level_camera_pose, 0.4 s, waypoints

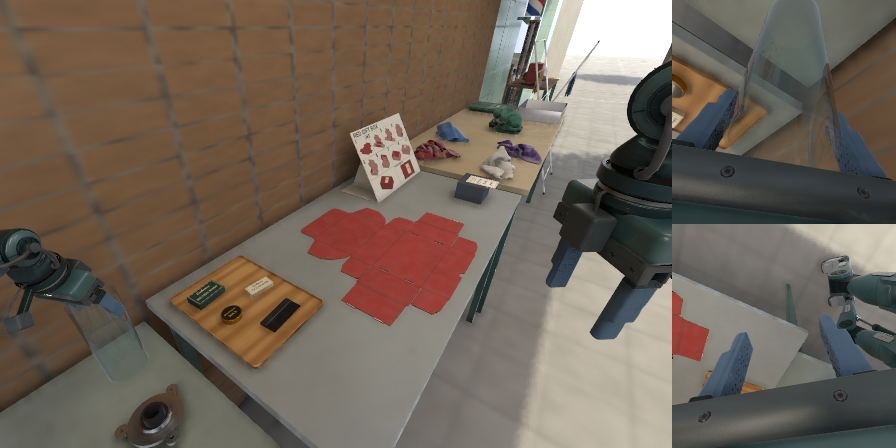R 267 255 250, 0 100 -1, 4 -1 -100, 64. L -479 482 453, 7 94 33, -98 0 19, 84. Base. Head -8 32. Camera 685, 0 53 85, 100 0 0
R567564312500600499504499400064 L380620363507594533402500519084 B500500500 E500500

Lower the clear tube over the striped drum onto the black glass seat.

L386601350509594532404500526079
